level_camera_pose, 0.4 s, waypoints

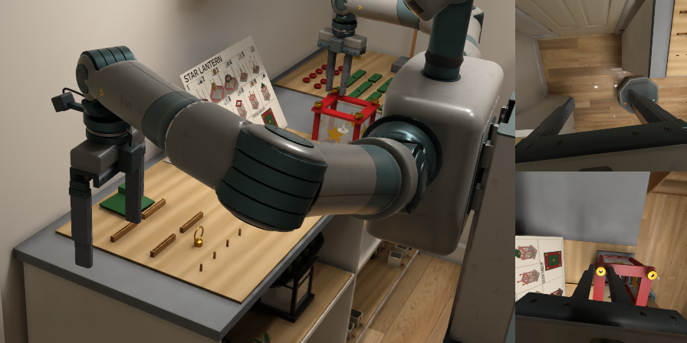R 294 871 2199, 0 100 0, 86 0 -51, 32. L -169 676 1047, 0 100 0, 38 0 92, 128. Base. Camera 1068, 4 47 88, 100 -8 0
R573718800500600500586500449032 L458669512500600500538500592128 B500500500

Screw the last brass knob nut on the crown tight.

R573718800500600500600500502018
